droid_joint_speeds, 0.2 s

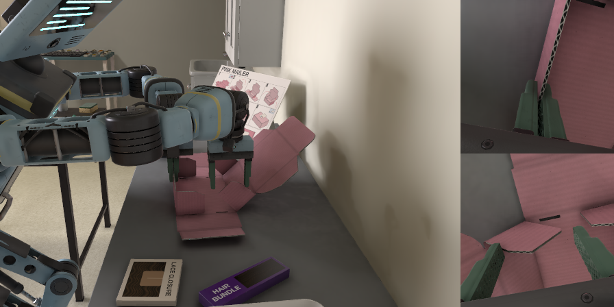R joints 130 20 -94 70 96 -89 -40, 625 -124 89, 1 0 -100, -100 0 -1, 78. L joints 126 15 -92 97 91 -88 -9, 488 15 52, 0 1 -100, 100 -1 0, 2. Torso joints 289. Base. Camera 437 -1087 538, 18 92 -35, 98 -18 2

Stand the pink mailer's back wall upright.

[0.03, 0.23, 0.05, 0.59, -0.01, -0.03, 0.37, 0.36, 0.00, 0.00, 0.00, 0.00, 0.00, 0.00, 0.00, 1.00, -0.001, 0.000, 0.000, 0.00]
